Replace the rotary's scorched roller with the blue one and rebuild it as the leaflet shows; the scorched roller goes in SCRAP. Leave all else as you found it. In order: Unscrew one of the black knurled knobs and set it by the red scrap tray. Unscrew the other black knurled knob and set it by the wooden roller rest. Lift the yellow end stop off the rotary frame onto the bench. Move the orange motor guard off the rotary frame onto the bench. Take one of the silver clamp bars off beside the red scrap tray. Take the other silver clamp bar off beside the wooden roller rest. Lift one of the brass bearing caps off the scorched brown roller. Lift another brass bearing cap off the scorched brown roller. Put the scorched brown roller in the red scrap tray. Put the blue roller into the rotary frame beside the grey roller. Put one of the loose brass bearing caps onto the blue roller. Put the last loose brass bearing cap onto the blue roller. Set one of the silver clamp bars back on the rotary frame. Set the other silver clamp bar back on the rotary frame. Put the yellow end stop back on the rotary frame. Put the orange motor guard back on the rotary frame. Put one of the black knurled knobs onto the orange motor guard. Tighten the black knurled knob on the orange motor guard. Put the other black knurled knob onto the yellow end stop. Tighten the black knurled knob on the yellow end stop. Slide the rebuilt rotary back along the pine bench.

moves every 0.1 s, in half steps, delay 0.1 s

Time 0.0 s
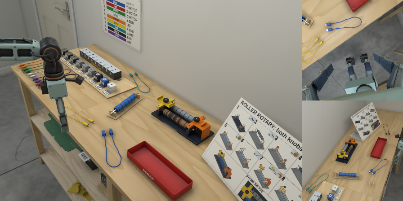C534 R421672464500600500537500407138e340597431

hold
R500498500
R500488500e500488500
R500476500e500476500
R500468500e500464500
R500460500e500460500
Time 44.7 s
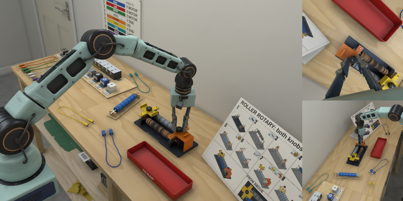C534 R534700491500600500401500485027e462594458

R501502498500390500500
R501502498500390500500
R501502498500390500500
R501502498500390500500
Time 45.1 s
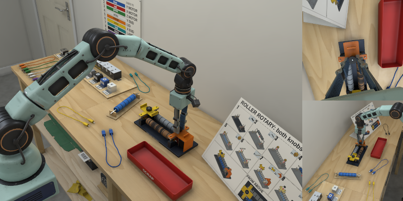C534 R534700491500600500436500423027e464592453

R501502498499390502500
R501502498499388502500
R501502498500390500500
R501502498500390500500
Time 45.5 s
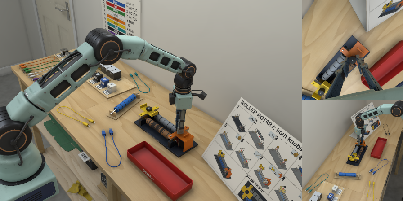C534 R534700491500600500525500403027e468591448

R503502499499390502500
R503502499499390502500
R503502499500390500500
R503502499500390500500
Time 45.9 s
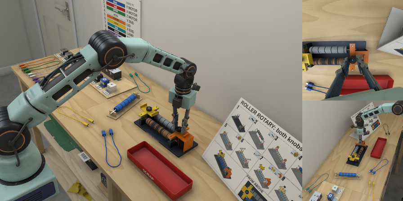C534 R534700491500600500588500453027e471592443

R503504499500390500500
R503504499500390500500e521510470
R503504499499388502500
R503504499501390503500
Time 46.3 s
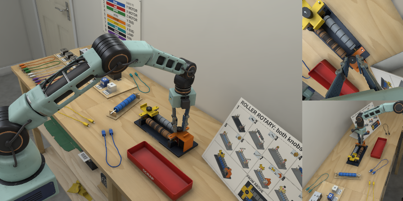C534 R534699491500600501597500524027e475593437

R502504501502390501500
R500504500500390500500
R500504500500390500500
R500504500500390500500
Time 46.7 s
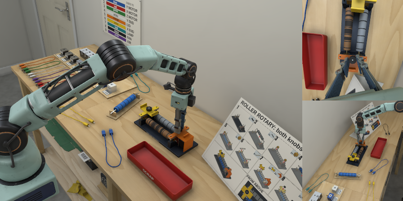C534 R534699491500600501537499593027e478595432

R500504500499390502500
R500504500499394502500
R500504500500410500500
R498502499500430500500
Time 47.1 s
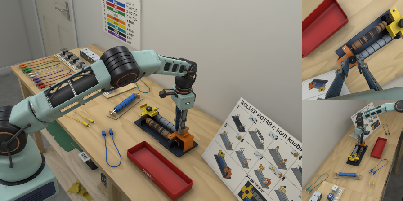C534 R534699491500600500458500591026e481598429

R498496499500462500500
R500492500
R500490500
hold
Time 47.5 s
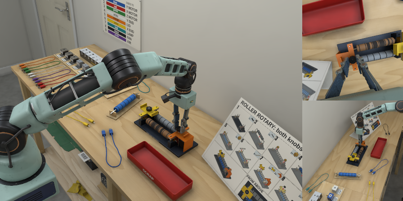C534 R534699491500600500431500572026e482599427

hold
hold
R499482502
R498462499500504500500
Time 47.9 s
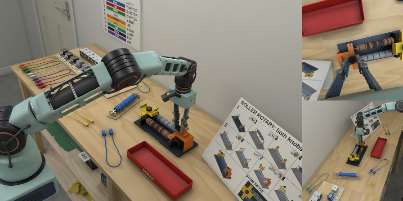C534 R534698491500600500431500572026e482598427

R495454497500534500500
R490456493500566500500
R480462486500582500500
R472466478500588500500
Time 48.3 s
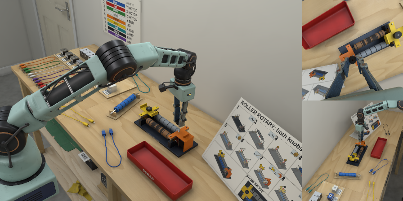C534 R532688490500600501458500591026e478592426

R466476472499590502500
R463484469499590502500e469454486
R462494471499588502500
R462504471500590500500
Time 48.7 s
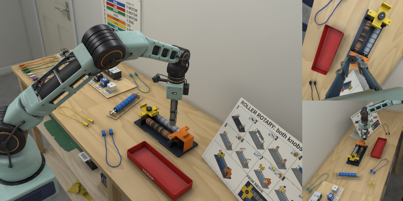C534 R525684484500600500524500597026e471581424

R467520474500590500500
R472532478499590502500
R480542484499590502500
R486544488500588500500
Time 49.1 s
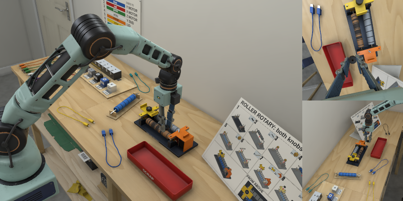C534 R518689479500600500580500560026e465574424

R488548492500588500500
R492550494500590500500
R495550497500590500500
R497550498500588500500
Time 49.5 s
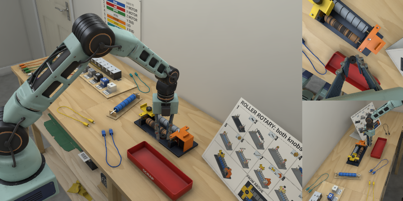C534 R516700477499600500600501496026e464576430

R497548498498586499500
R498546499498584499500
R500540500501570498500
R500532500501550498500
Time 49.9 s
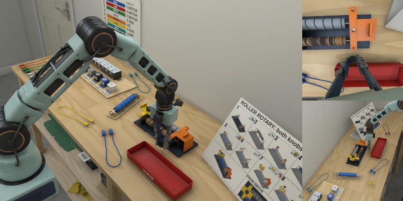C534 R515709477499600500582501443026e464580438

R498524499500526500500
R500516500500508500500
R501508498
hold
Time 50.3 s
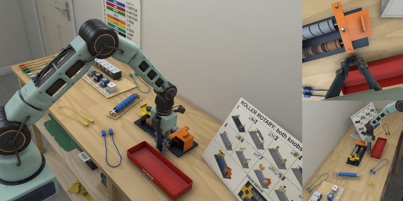C534 R515715477500600500566501425026e465582441

hold
hold
R500510500
R500520500
R500520500
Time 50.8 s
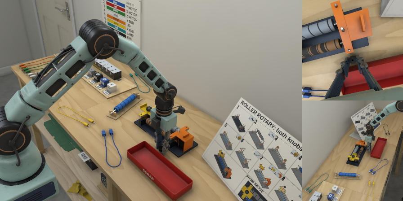C534 R515716476500600501566501425026e466583441

R500512500
R500506500
hold
hold
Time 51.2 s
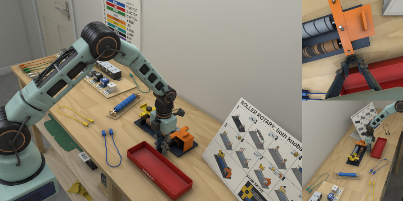C534 R515718477500600501566501425026e467584442

R500504500500500500513
R500502500
hold
hold
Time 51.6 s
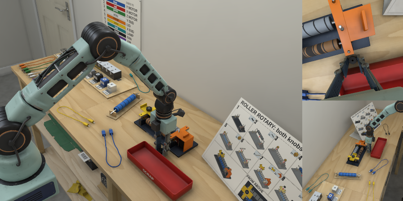C534 R515719477500600501566501425037e467584442

hold
hold
R500478500
R499456502500506500505
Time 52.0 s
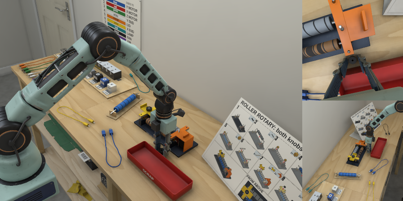C534 R515719477500600501566501425039e467584442

R496444512500534500500
R493446527500564500500
R489454544500580500500
R485460553500584500500
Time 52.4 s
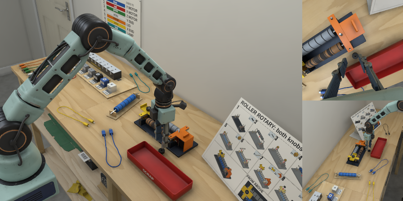C534 R514707480500600501538501408044e461579443

R485466560499586502500
R484470562499588502500
R483472563498588499500
R483474563498586499500
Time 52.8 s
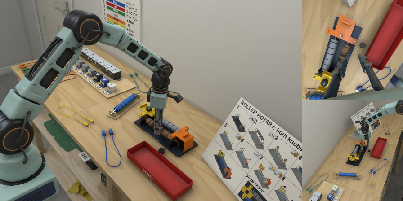C534 R511699493500600500473500404044e453578452

R483474563500586500500
R484476562501586498500
R483474563501588498500
R482474565500588500500
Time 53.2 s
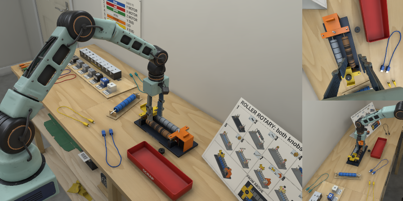C534 R507694507500600500420500440044e445581462

R483474566500588500500
R484478565501588498500
R483484563501586498500
R483492559502578501500
